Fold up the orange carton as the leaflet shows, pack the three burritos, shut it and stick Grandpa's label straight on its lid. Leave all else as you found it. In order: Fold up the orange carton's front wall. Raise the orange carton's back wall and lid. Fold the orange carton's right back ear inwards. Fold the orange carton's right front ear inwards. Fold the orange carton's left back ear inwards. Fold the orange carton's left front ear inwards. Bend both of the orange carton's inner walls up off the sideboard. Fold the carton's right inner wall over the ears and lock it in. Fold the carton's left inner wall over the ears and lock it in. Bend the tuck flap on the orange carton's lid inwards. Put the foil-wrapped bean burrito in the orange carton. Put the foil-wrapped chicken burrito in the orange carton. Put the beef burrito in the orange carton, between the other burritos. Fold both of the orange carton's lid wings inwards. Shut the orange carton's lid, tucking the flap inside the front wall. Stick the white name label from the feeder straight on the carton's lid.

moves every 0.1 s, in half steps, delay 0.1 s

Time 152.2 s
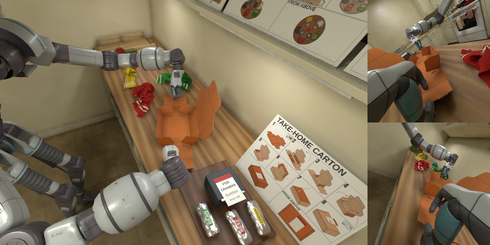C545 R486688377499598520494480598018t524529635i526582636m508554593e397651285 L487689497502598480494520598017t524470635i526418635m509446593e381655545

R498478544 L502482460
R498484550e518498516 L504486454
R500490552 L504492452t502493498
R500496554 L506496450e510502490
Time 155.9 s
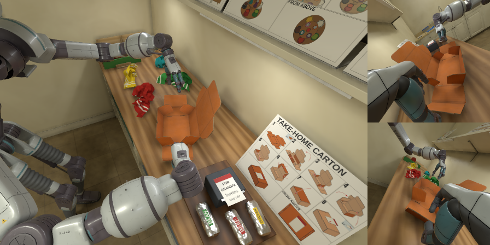C545 R496678374498594534493466594013t524534633i526582636m508554593e402651289 L486665494508599489445514582089t524502654i527378655m505408649e369647558

Li502496499m501475501
hold
hold
R500514502 L502500468498484504500t500495501i500502501m500501500
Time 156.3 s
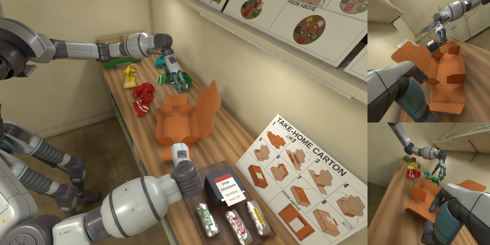C545 R496678375498594534493466594013t524534633i526582636m508554593e402651289 L486665494508599489445514582119t521513652i530371654m506370654e369647558

R502526502 L502500436494468508500t500491501i500506501m500505500
R502522502 L504502418494462510500t500488501i500509501m500509500
R502508500 L504500418494462508500t500489500i500510500m500511500
L504500420492462508500t500489500i500510500m500511500
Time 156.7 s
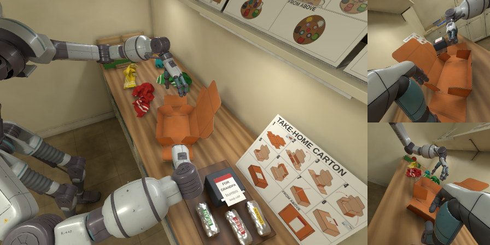C545 R496681375498594534493465594013t524534633i526582636m508554593e401652290 L487665481505599487428512568105t522503653i530379655m506377654e371649556

R498500500 L502500422492460508500t500489500i500510500m500511500
L502504422492460508500t500493500i500510500m500511500
L502506420494462508500t500497500i500503500m500505500
L500510420492462508500t500490500i500502500
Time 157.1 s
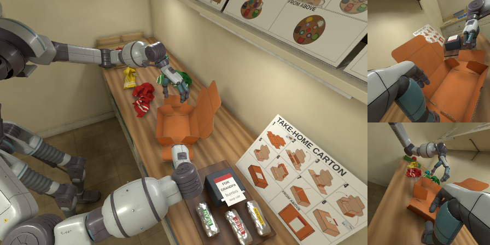C545 R496681375498594534493466594013t524534633i526582636m508554593e401652290 L487665465503598482411510544080t522492653i530392655m506391654e375653550

L498516422492464506500t500499500m500501500
L500530438494470506500t500498500i500503500m500505500
L502540454496480504500i500504500
L504552476498490502500e498522482
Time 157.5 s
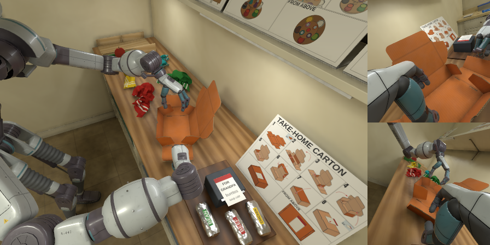C545 R496681375498594534493466594013t524534633i526582636m508554593e401652290 L488669450502598478403507522075t522488653i530393655m506394654e381660541

L506558490t500489500i500505500m500502500
L506560498t499500500i500501500m499500500
L506560496t500502500
L504560498
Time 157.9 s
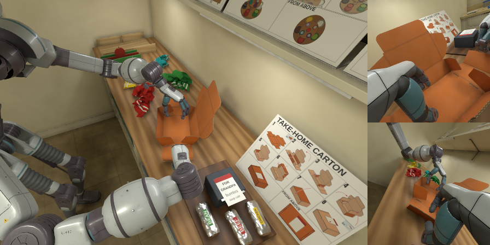C545 R496681375498594534493466594013t524534633i526582636m508554593e401652290 L489681448502597478402506519067t521484653i530397655m506396654e379664538

L504560498
L502558500t500501500
L500554500
L498538502
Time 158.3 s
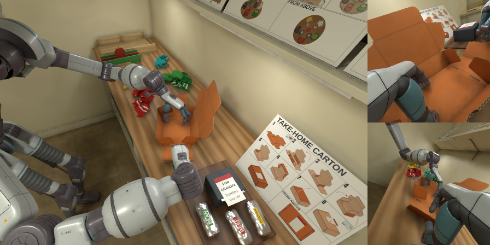C545 R496681375498594534493466594013t524534633i526582636m508554593e401652290 L490692447502597478402507519072t522489653i530396655m505396654e376669536

hold
hold
Lt498503501
Lt497502501
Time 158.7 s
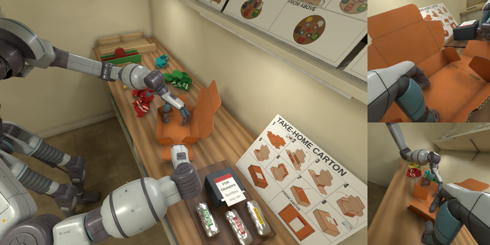C545 R495681375498594534493466594013t524534633i526582636m508554593e401652290 L489692448500598478402504519070t523487653i530396655m505396654e377669536

Lt497502501m501499501
R506502502 Lt497503501
R508502502 Lt496503501
Lt496504500
Lm500499500
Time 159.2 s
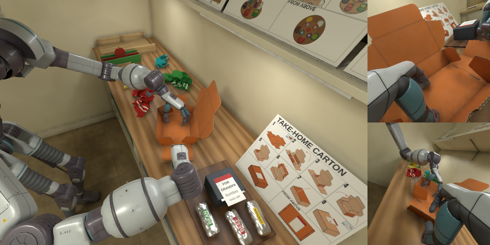C545 R496681375498594534493466594013t524534633i526582636m508554593e401652290 L489692448500598478402504519070t523487654i530396655m506396655e377669536

Lt495504500
Lt495504500
R504512508 Lt495505500
R502528522e502506508
R500540532e504510512 Lt495505500
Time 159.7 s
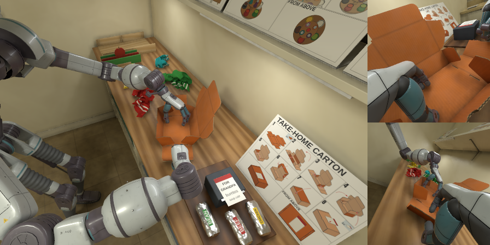C545 R496682376498594534493466594013t524534633i526582636m508554593e402652290 L489692447500598478402504519071t522487653i530396655m506396655e378669536

R502540532 Lm499499500
R502532524 Lt495505500
R504516512
Lt494506500m500499500
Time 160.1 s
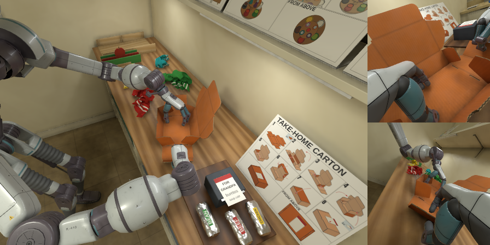C545 R495689381498594534494466594013t524534633i526582636m508554593e402655293 L489692447500598478402504519071t522487653i530396655m506396654e378669535

hold
Rt500502500i500496500
Rt500503500i501495500
Rt500503500i501495500 Lm500501500
Rt500503500i501494500 Lt494507500
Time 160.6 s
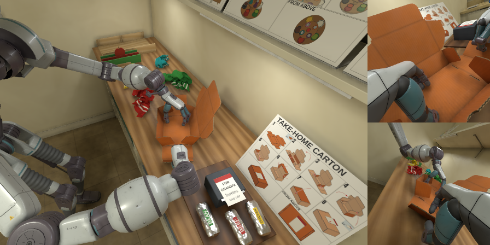C545 R495689381498594534493466594009t524536633i526578636m508554593e402655293 L489692447500598478402504519072t522487653i530396655m506395654e378669535

Rt500503500i500495500
Ri500495500
Rt500503500i500495500
Rt500504500i501495500 Lt494507499
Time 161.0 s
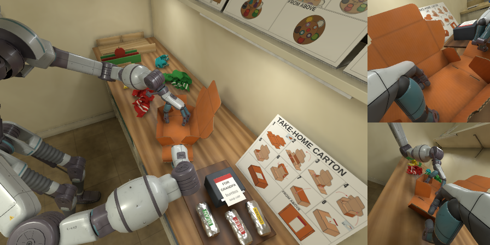C545 R495689381498594534493466594003t524539634i527572636m508554593e402655293 L489692447499598478402504519071t522488653i530396655m506396654e378669535

Rt500504500i501494500
Rt500505500i501495500
Rt500500499i500499499 L498536502
Rt501505497i501495497m500500499 Lt494507500
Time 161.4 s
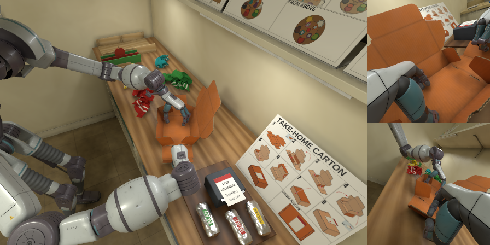C545 R495689381498594534493465594000t524542634i528568637m508554593e402655293 L489692447500598478402504519072t522488653i530396655m506396654e378669535

Rt501509495i501491494m500500496
Rt501512494i502488493
R504490508498500502500m500500496
R504470518t502512495i503487493m500500496 Lt493507500
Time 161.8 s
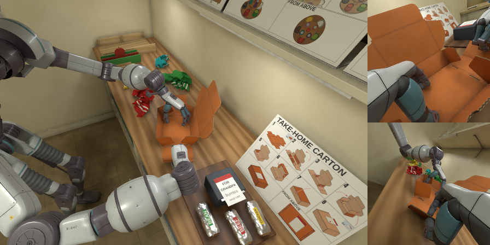C545 R495689382498594535493465594000t524544633i527568636m508554589e402655293 L489692447500598478402504519072t522488653i530396655m506396654e378669535

R502452530490500500500m500500496
R502446538476500498500i502488493m500500496 Lm500499501
R500450544466500498500i498488492m500500496 Lt493507500
R500458542462500498500
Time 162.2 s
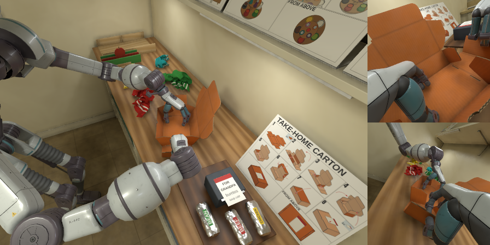C545 R495680388498597524493476597000t526546633i535566636m508554584e406651294 L489692447500598478402504519072t522488653i530396655m506396655e378669535

R502468540462498498500t501511495i497487492m500500496 Lm500499500
R504472540462498498500
R504474544462500498500e552446540
R504476550462500498500i502489493m500501498
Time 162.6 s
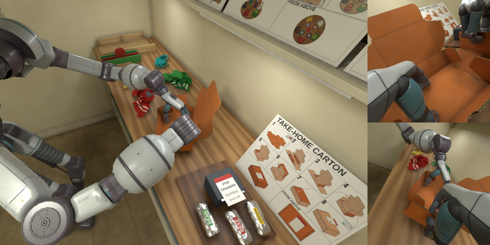C545 R494673395500600498493502600000t524546633i528564635m509554580e415641300 L489692447500598478402504519072t521488653i530396655m506396655e378669535

R502478558462500498500
R502484564464500498500
R500490568464500498500
R500496568466498498500
